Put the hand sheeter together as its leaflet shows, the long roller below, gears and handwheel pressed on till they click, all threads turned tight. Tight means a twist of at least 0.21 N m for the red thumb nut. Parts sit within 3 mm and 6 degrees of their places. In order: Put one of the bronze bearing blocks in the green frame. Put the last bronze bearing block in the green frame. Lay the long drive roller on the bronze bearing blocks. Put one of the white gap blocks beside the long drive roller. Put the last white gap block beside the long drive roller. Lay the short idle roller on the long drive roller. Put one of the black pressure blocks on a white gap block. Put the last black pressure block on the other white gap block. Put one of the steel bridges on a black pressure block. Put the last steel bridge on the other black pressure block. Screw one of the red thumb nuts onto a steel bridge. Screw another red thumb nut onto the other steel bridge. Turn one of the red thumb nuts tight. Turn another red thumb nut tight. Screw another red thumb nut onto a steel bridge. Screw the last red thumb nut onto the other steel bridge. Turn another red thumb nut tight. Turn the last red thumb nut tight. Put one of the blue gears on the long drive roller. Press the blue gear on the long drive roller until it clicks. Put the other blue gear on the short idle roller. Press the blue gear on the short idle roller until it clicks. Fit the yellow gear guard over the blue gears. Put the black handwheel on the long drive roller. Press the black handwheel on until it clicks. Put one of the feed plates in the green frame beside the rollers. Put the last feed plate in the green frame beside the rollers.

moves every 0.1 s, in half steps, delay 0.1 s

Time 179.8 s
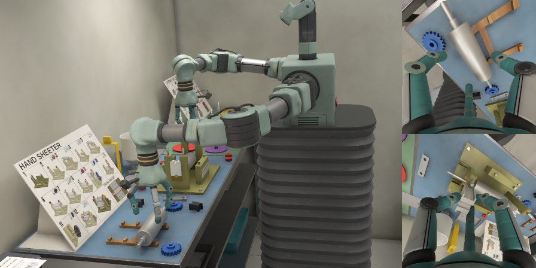C516 R477618686501600500473501404021t500474647i515508646m490509646e514564746 L452644558500600500403500523091t500554647i547473647m454473647e517578531

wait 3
L504494502
hold
hold
L503496503
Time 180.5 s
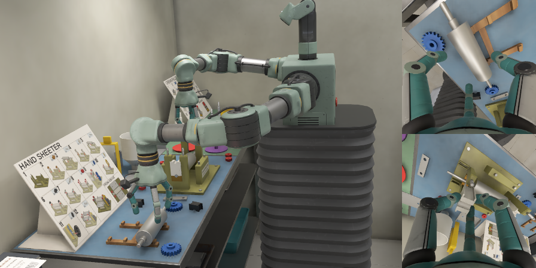C516 R477618686502600500473501404021t500474647i515508646m490509646e514564746 L452644558500600500403500523091t500554647i547473647m454473647e517578531

hold
hold
hold
R504498502501506498500
R503498503503510499500
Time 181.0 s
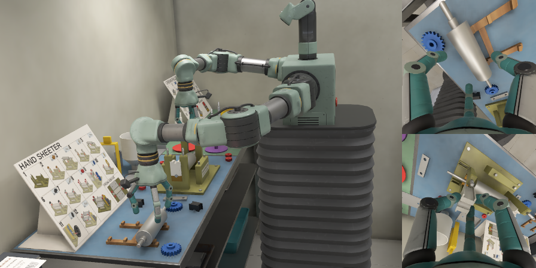C516 R477618686502600500473501404021t500474647i515508646m490509646e514564746 L452644558500600500403500523091t500554647i547473647m454473647e517578531

R501502503503510499500
R501506503501508498500
R504510502
R504510502500502500500
